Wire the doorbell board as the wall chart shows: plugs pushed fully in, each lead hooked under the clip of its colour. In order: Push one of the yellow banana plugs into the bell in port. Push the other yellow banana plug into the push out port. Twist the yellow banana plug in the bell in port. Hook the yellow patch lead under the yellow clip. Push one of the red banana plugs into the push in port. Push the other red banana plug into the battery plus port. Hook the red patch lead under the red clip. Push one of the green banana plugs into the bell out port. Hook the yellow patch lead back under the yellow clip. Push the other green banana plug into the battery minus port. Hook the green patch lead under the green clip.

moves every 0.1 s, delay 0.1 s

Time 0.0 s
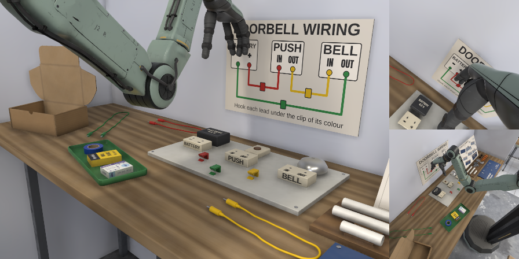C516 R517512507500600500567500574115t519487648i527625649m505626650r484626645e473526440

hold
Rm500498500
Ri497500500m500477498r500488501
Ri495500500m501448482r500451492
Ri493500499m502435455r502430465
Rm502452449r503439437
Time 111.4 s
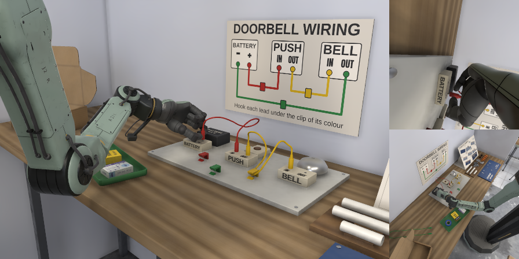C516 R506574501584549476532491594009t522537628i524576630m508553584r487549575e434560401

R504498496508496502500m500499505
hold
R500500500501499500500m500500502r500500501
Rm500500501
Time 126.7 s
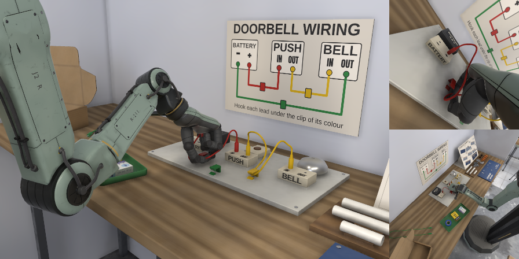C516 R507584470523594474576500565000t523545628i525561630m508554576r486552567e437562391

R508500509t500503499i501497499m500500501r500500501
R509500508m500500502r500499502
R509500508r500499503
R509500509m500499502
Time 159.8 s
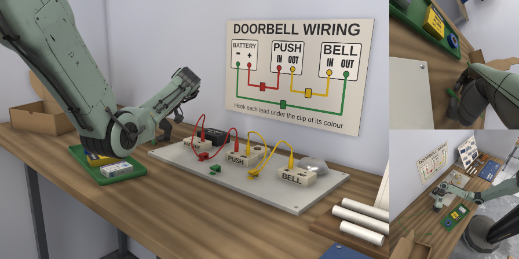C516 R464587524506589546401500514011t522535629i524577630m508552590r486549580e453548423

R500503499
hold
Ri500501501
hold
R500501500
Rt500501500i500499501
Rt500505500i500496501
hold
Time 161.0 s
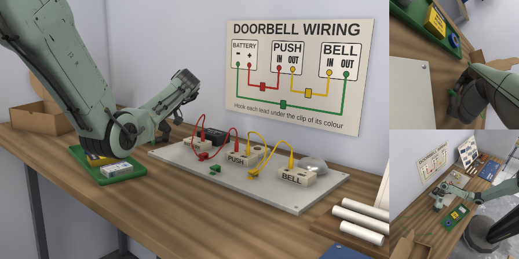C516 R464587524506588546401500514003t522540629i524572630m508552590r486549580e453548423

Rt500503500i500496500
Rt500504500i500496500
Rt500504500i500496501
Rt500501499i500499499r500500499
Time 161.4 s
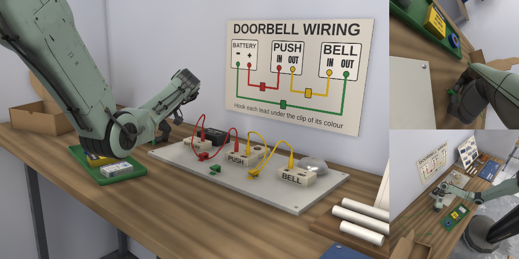C516 R464587524507588546401500514000t522542629i524569631m508552590r486549580e453548423

Rt501504497i501495497m500500497r500500497
Rt501508495i502492495m500500496r500500496
Ri502491495
Rt501509496i502490495m500500496r500500497
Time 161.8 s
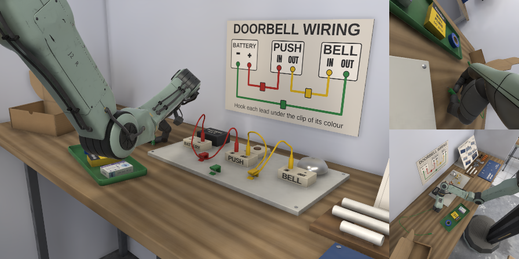C516 R464587524507588546401500514000t523543628i525569630m508552586r486549577e453548423

R500498499m500500496r500500497
R500495499r500500497
R500491500t500507497i501492496m500500496r500501497
R500489500t500504498i500495497m500500496r500501497
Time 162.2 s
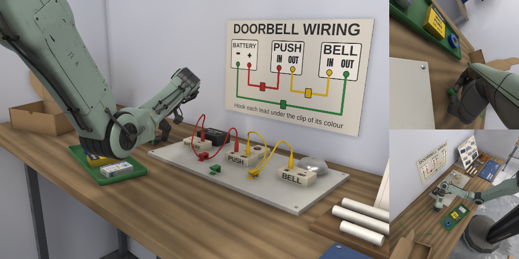C516 R464586524507588546401500514000t523543628i525568630m508552582r486549573e453548422

R500491500t500503499i500496498r500501497
R500495500m500500497r500501497
R500498500m500501497r500501497
hold
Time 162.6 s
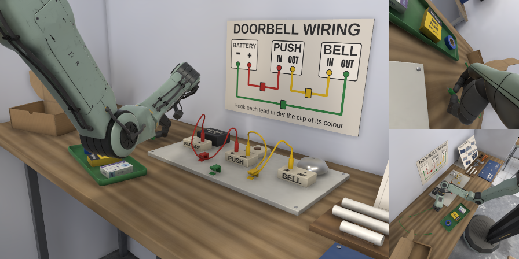C516 R464583524507588546401500514000t522543628i524569631m508553578r486550569e453548423

Ri501495497m500501498r500501498
hold
R498500501500501500500
R488501507499511501500
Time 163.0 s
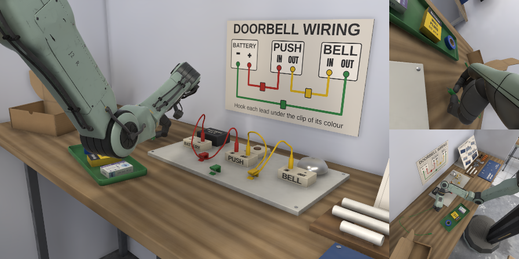C516 R464582524507588546401500514000t522543628i524568630m508554575r486551567e453548423

R477502514498522501500
R471502517498527501500t500504499i501494497
R469502518499529501500t500505498i501493496
R470502518499529501500t501506498i502492496
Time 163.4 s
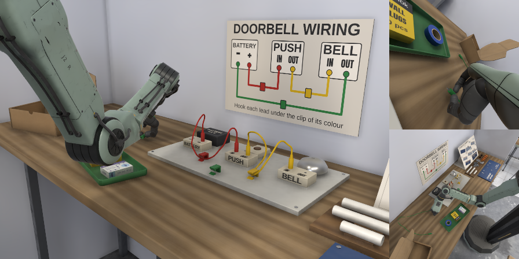C516 R453584531521590537414500550000t522543628i524568630m508554575r486551567e444552419

R471502518499528502500t501508497i502491495
R472503518499528502500t501509496i502490494
R472502518499527501500
R474501516499525501500
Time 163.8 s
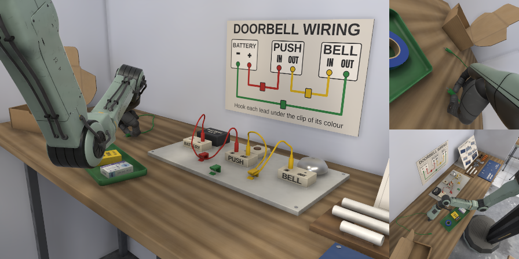C516 R443585537531592525438500578000t522543628i525568631m508554575r486551567e437553420

R478502514499522501500
R486503510500514500500
R494504504t501508497i502491495
R499504500501501500500t501503499i501496498
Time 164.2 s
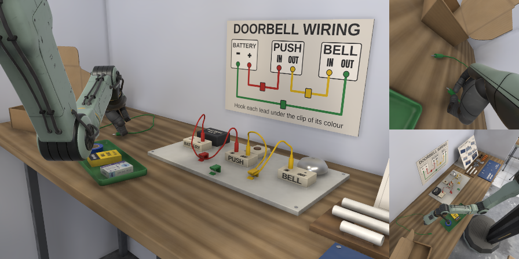C516 R435586542535593514461501592000t522543628i524568631m508554575r486551567e430551424

Rt500499500i500501500
hold
Rt500499500
Rt500499500i500501500
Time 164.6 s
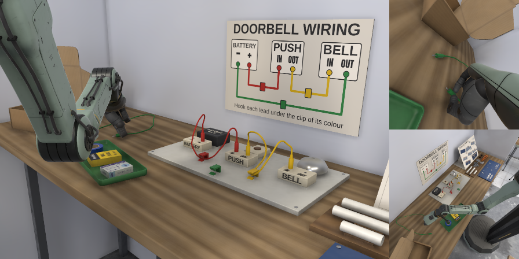C516 R435587542535592515461500592000t522542629i524569631m508554575r486551567e430551424

Rt500497500i500503500
Rt500493501i499506500m500499503r500499502
Rt500494500m500499507r500499506
Rt500498500m500501508r500499508
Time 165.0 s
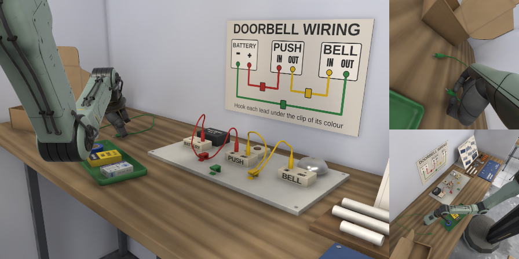C516 R435587542535592515461500592007t522538629i524573631m508553577r486551568e430551423

R500500500499500501500m500500507r500499507
R501499500496500508500m500500507r500499506
R502499500492500518500m500498505r500499505
R503499500490500524500m500499504r500499503
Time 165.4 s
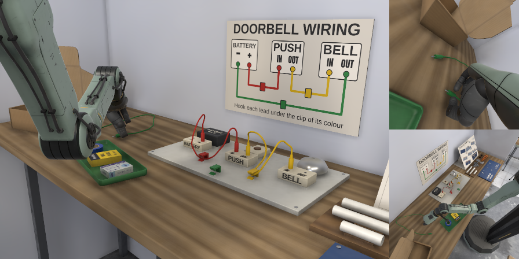C516 R435587542527596511461501592008t522537629i524575631m508553587r486549577e431550425

R503500501490500526500m500500502
R502500501490500526500
R502500500489500525500
R502501500489500525500
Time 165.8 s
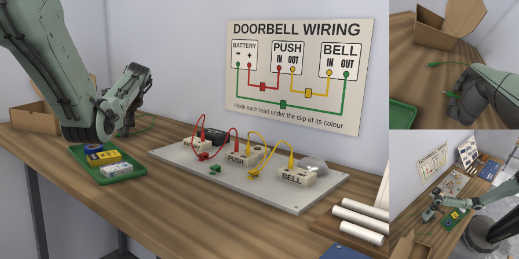C516 R434588541485599493461501592008t522537629i524575631m508552589r486548579e442542436

R502501500490501525500
R502500500493501517500
R502499500497500507500
hold
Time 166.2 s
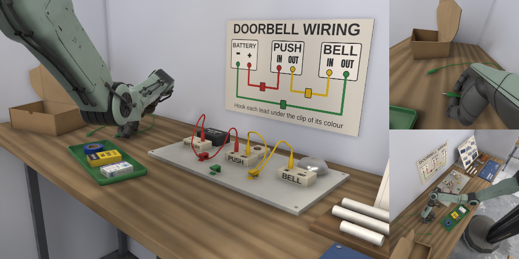C516 R433588541461591483461501592008t522537629i524575631m508552589r486548579e448536441

hold
R499502498501496500500
R499504497500492500500t500501500i500498500
R499503499500494500500t500504500i501495500
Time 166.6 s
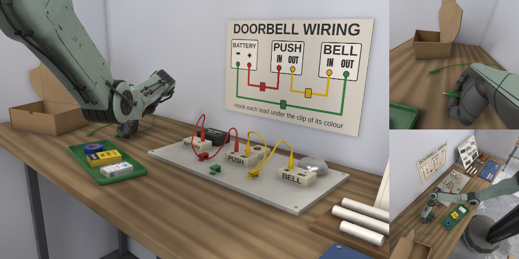C516 R433588540462591482457500590008t522537628i524575631m508552589r486548579e448535442

hold
Ri501495500
R500501499t499502500i500495500
Rt499502500i500495500
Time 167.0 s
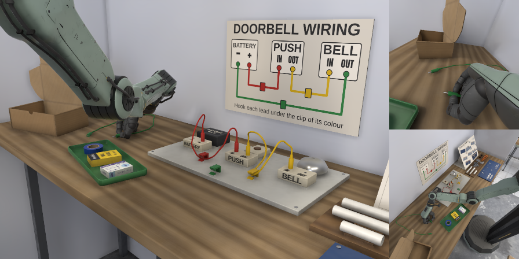C516 R433588540463591481454500589001t523541628i525570631m508552589r486548579e449533444

Rt500503500i500498500
Rt500502499i501497498m500500499
Rt500505497i501494496m500500496r500500497
Rt501508495i502491494
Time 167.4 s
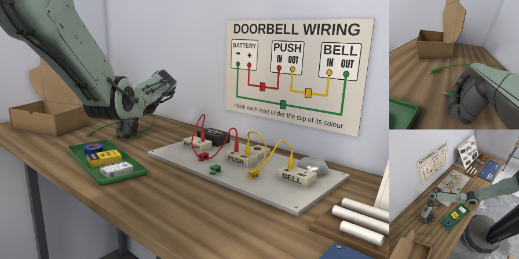C516 R433588540463591480454500589000t523542628i525568631m508552589r486548579e449533444

Rt500507497i501493496m500500496r500500496
R500498500t500505498i501495498m500500496r500500497
R500495500t500502499i500498499m500500496r500500497
R500491500m500500496r500500497
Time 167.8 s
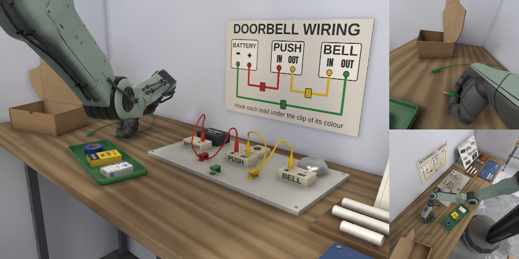C516 R433588540463591480454500589000t522542628i525567630m508552583r486549575e449534444

R500488500m500500496r500501497
R500486500t501505499i501496499m500500496r500501497
R500486500
R500491500m500501497r500501497
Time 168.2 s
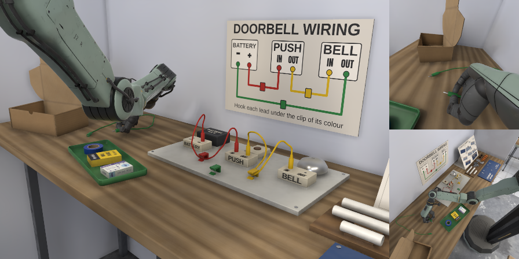C516 R433583540463591481454500589000t523542628i525567630m508552578r486549571e449534444

hold
R500500500
Ri500495498m500501499r500502498
R501498499500501501500
R505488495499504504500
